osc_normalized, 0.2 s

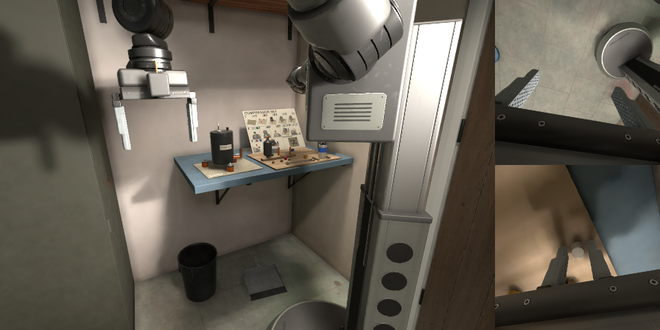R 10 -747 29, 0 0 -100, -92 -39 0, 30. L 402 300 283, 0 0 -100, -73 -69 0, 110. Base. Camera 145 687 356, 22 -93 -28, -97 -22 -3

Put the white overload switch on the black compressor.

[0.002, -0.001, -0.002, 0.000, 0.000, 0.000, 0.50, 0.000, 0.000, 0.000, 0.000, 0.000, 0.000, -1.00, 0.000, 0.000, 0.000]
